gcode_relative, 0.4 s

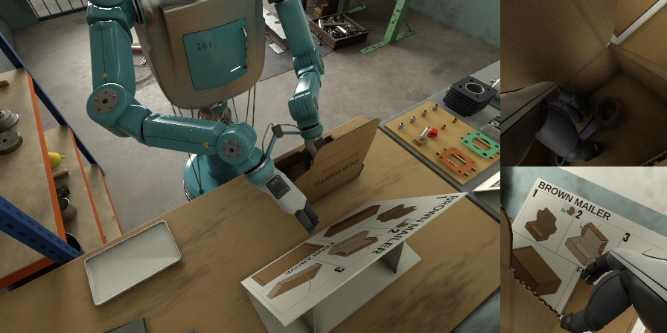R 674 -58 151, 10 35 -93, 99 4 13, 65, tips 15 7 124, 21 87 125, 4 87 125. L 546 106 17, 0 0 -100, -99 -13 0, 43, tips 14 -17 124, 21 -75 125, 4 -75 125. Base. Camera 894 -293 722, -54 28 -80, 48 87 -3

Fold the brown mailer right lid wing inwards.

T1 G91 G1 X-34.2 Y14.9 Z0.4 A4.2 B-3.0 C0.9 S49.0
T1 M100 (thumb) 0.1 3.5 0.0
T1 M100 (index) -0.1 -4.8 0.0
T1 M100 (middle) 0.1 -4.9 0.0
T2 G91 G1 X-0.1 Y0.0 Z1.0 A0.0 B0.0 C0.0 S28.2
